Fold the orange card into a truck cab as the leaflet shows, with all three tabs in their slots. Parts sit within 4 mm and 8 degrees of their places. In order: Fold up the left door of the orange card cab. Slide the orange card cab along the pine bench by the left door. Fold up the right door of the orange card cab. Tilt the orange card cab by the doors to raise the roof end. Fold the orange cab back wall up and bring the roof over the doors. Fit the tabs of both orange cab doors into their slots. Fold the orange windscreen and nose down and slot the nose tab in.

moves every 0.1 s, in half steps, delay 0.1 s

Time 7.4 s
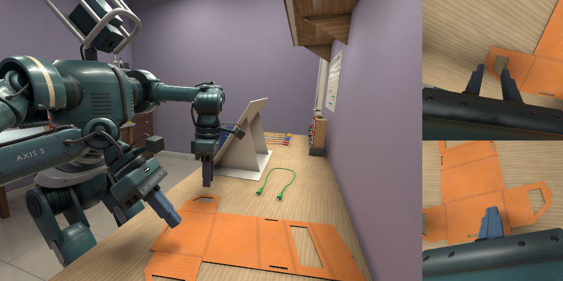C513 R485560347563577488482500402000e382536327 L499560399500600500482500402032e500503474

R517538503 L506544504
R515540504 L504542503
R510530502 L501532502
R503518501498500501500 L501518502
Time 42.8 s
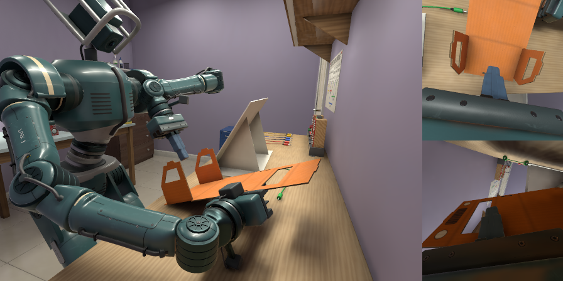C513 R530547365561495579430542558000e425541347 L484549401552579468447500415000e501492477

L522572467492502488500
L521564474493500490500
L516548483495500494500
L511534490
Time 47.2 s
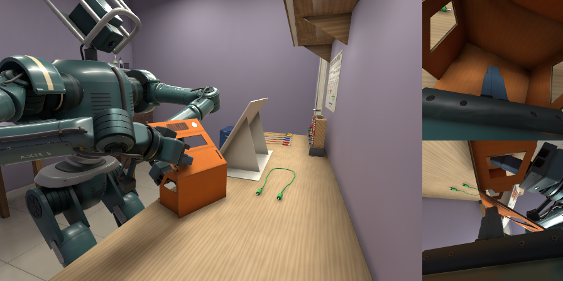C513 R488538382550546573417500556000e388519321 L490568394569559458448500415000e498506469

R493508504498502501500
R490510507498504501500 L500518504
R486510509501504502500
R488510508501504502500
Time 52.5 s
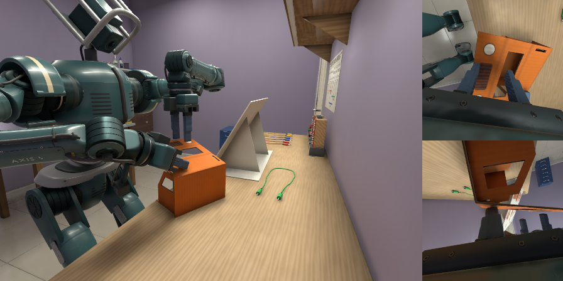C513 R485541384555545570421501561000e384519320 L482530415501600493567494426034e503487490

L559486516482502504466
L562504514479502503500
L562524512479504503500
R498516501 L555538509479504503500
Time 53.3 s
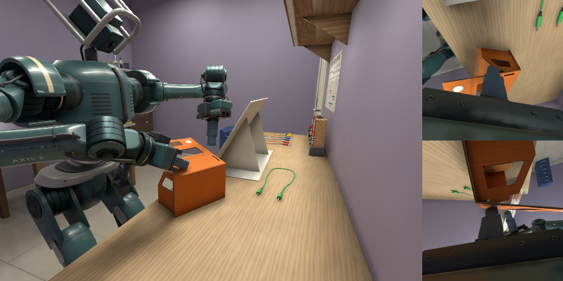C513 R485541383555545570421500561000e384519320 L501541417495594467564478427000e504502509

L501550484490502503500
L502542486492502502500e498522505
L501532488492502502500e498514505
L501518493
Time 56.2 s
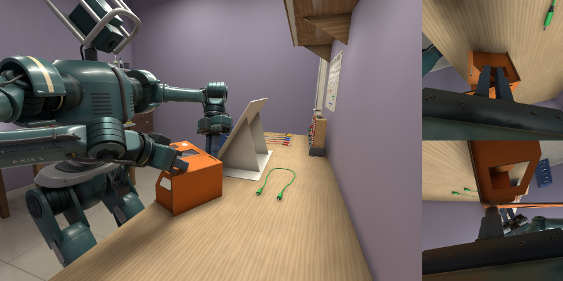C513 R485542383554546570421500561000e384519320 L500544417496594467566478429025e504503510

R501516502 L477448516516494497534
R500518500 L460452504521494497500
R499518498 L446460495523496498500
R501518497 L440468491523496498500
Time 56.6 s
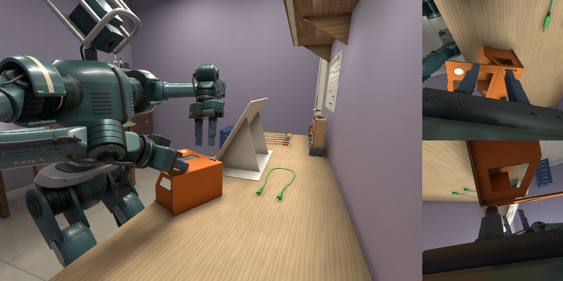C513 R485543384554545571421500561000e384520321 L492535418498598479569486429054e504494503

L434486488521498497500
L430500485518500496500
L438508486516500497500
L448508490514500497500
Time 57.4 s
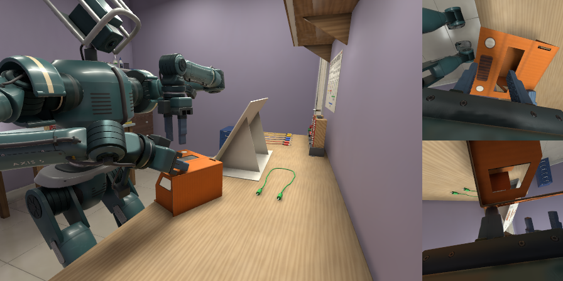C513 R485543384555545571421501561000e384520321 L474534415502600498569497428054e502488485

hold
hold
L503502496
hold
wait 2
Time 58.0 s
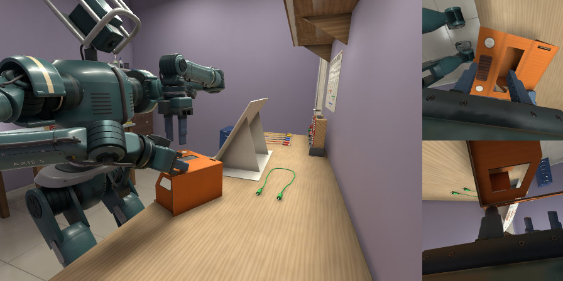C513 R485543384555545571421501561000e384520321 L474534415502600498569497428054e502488485

R499518498495500503500 L502514499498502501500
R499518498493500499500 L502530499
R501518497493500499500 L503544501501502502500
R502518499493498499500 L502550499501502502494
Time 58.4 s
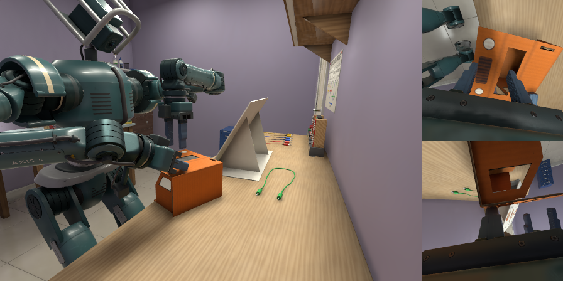C513 R485543384556545569421504561000e384520321 L475540415502600497568497427054e503491486

L502550499
R500518500 L502550499500500500489e502516504
R499518498497500504500e502500499 L505548496e503518496
R499518498 L505546493e501520497
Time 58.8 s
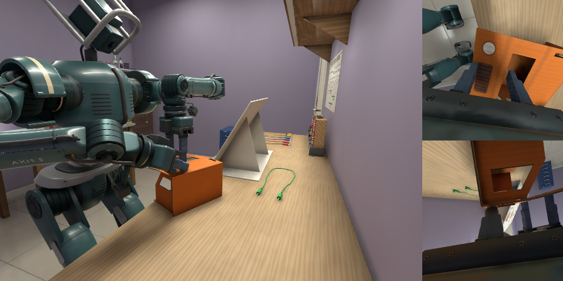C513 R485543384556546569421506561000e384520320 L475551414501600497568497427054e503496486

L507542492e501522497
L507538492
L507528492
L505524496
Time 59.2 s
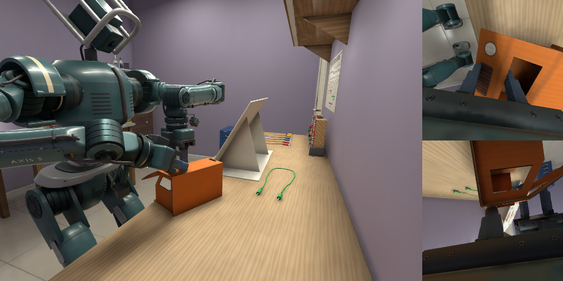C513 R485543384557546569421506561000e383519320 L476557413501600497568497427043e503500485

L503514496
hold
hold
L502502499500500500460
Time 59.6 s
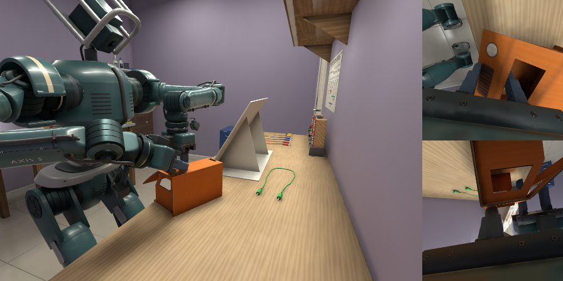C513 R485543384556546569421506561000e383519320 L476559413501600497568497427043e503501484

L501502497500500500460
L501502497500500500460
L500502500500502500490
L499502503500502500490
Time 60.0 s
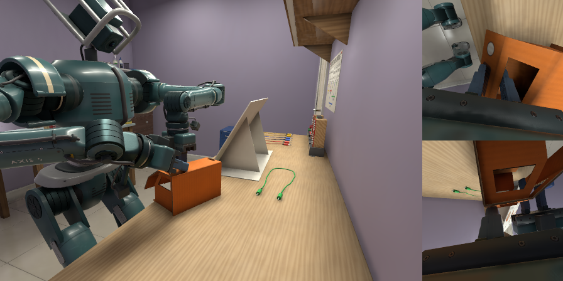C513 R485543384556546569421506561000e384519320 L477559412501600498568498427025e503501484

L500502500498500501490
L502502499498500501490
L499502503500502500490
L499502503500502500490
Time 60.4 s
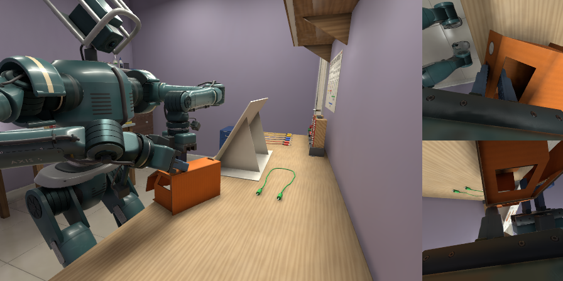C513 R485543384557545569421506561000e383519320 L477559412501600497568497427019e503501484

L499502503500502500491
L499504503500500500494
L499504503499500498494
L499504503499502498494
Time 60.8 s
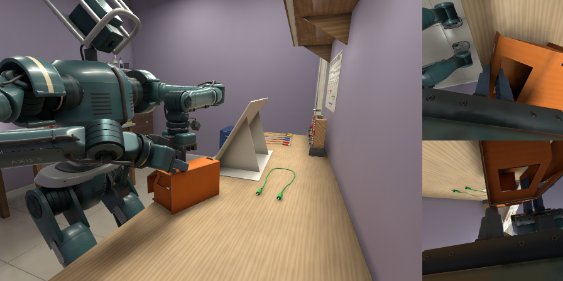C513 R485543384557545569421506561000e383519320 L477559412501600497569497427011e503501484

hold
hold
L502502499
L503502496
L507502492
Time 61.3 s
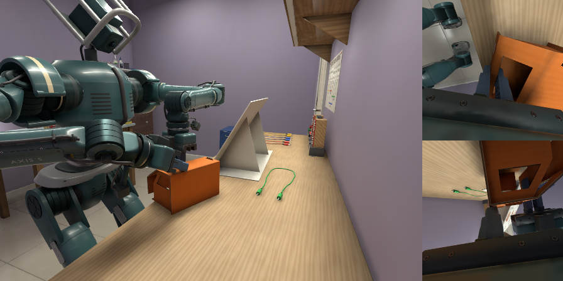C513 R485543384556546569421506561000e383519320 L477559412501600497569497427010e503501484

L511502490
L512500488
L511500486
L508502485496500495500
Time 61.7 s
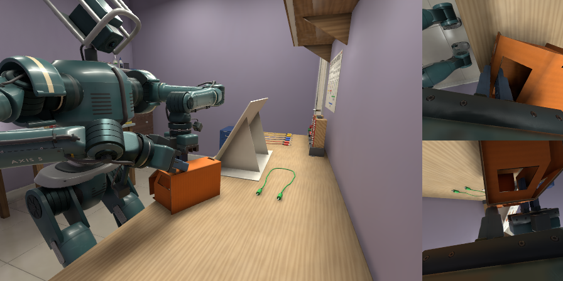C513 R485543384557546569421506561000e384519320 L479560411501600497568498427010e503501483

L509504487492500493500
L507506488488502490500
L507508488488502490500
L509510487
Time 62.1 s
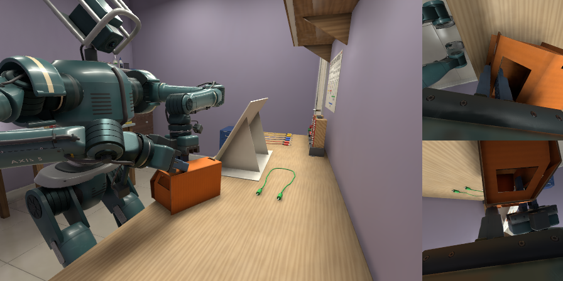C513 R485543384557546569421506561000e383519320 L480561409506599492567490427010e503502484

L510510488
L508510489497498499500
L510514488
L510518488499498498500
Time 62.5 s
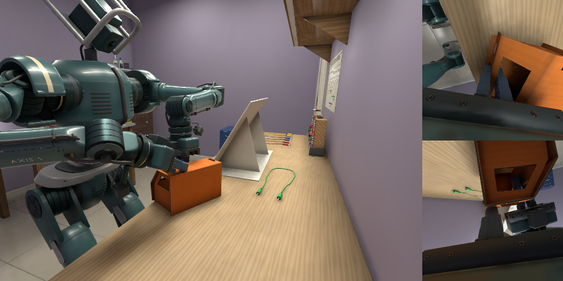C513 R485543384556546569421506561000e384519320 L481563408506600492567490427010e503503483

L508520489504498503500
L508524489504498503500
L509526491504498503500
L509524491502498504500
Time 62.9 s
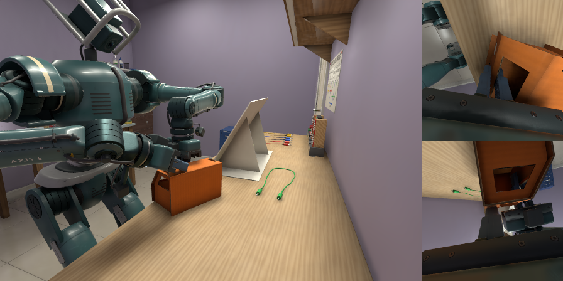C513 R485543384557546569421506561000e384519320 L481564408501600497567497426009e502503481

L509524491502498504500
hold
hold
L508520494499498498500
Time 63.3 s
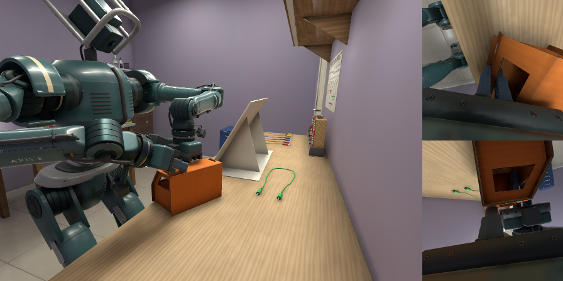C513 R485543384556546569421506561000e384519320 L481564407500600498567499426008e502504481

hold
L508518494
L506512495
L504506498499498498507
L504504498
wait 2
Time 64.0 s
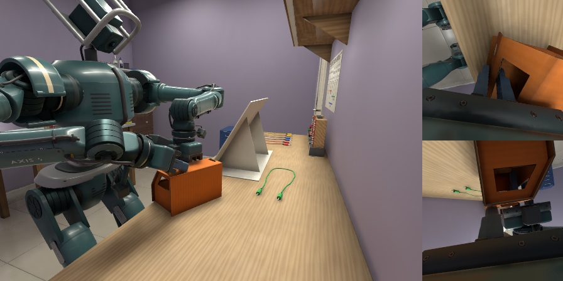C513 R485543384557546569421506561000e384519320 L481564407500600498568499426015e502504481

L502498499
L502488499
L502478499
L500468500
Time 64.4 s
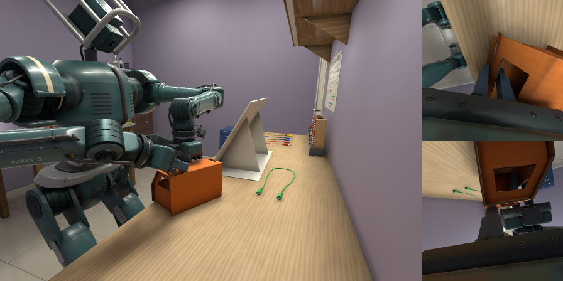C513 R485543384556546569421506561000e384519320 L481562407501600498568498427015e502503481

R499514498 L501462502500500500500
R492498493495498507500 L500450500496500497500
R482478486494498510500 L498440501493500495500
R478454482494498510500 L497434504492500493500
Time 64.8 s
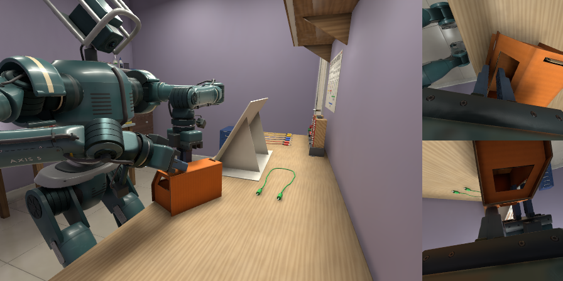C513 R483542383555549568420504560000e383517320 L481553408502600496568496427015e502497482

R472442483494498510540 L496432506494502492540
R468448489489500514540 L494436519497512495540
R463458498482502518540 L489442532501524497540
R460464504477504518540 L486444549501530497540
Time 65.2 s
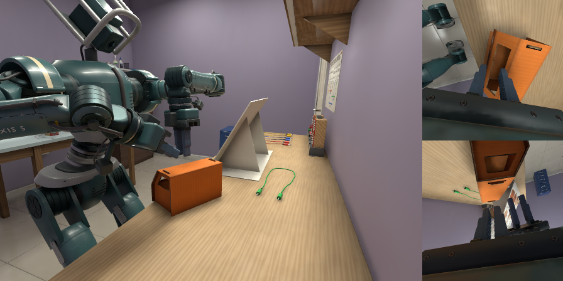C513 R476530380549560563420501560021e380510319 L480537412506600492561490421038e503490487

R455466509476506519540 L485446556501534497532
R454468511476506519540 L486450558504536498500
R457472512477504518500 L487454555504536498500
R465478510477504518500 L488462548504532498500
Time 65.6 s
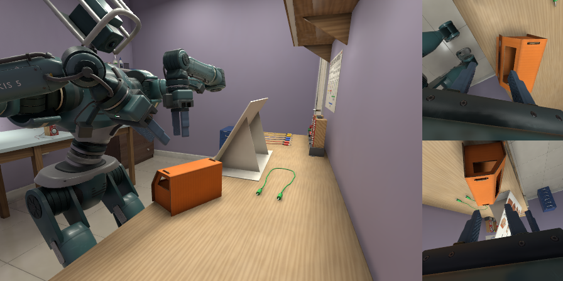C513 R467524382543574551423502563052e382504318 L477527422506599491541490409069e503485497

R474484506481504516500 L492472537504528498500
R486492503489502510500 L496486520502518499500
L499496507502506499500
R500500500498500501500
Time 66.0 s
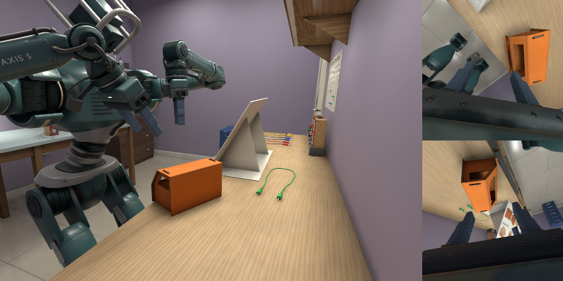C513 R463521383537583541424502565070e386502318 L475522429506600492525491404070e503484501

R500500500
hold
hold
hold
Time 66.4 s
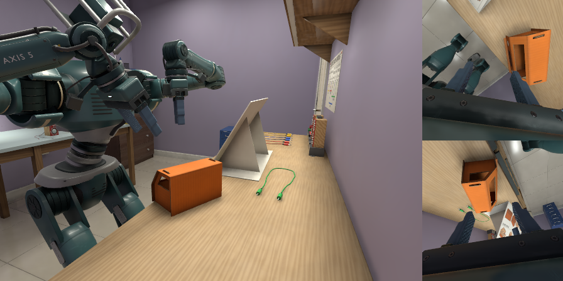C513 R463521383537583541424502565070e386502318 L475522429506600492525491404070e503484500

hold
R499500503 L497500499
hold
hold
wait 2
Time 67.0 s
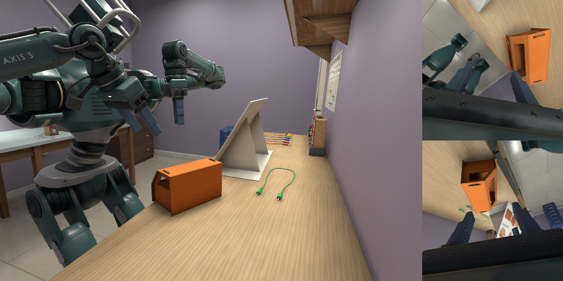C513 R462521383537583541424502565070e387502318 L475522429506600492525491404070e503484500

hold
hold
hold
hold
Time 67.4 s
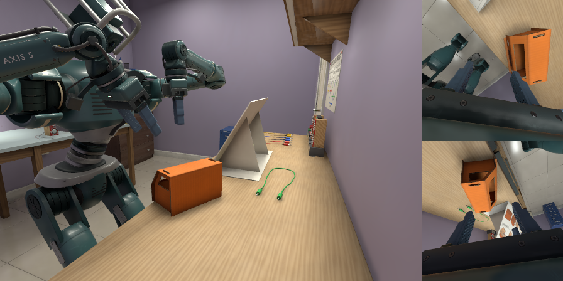C513 R462521383537583541424502565070e387502318 L475522429506600492525491404070e503484500

hold
hold
hold
hold
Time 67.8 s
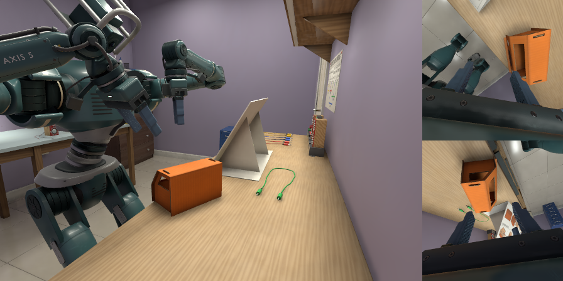C513 R462521383537583541424502565070e387502318 L475522429506600492525491404070e503484500

done
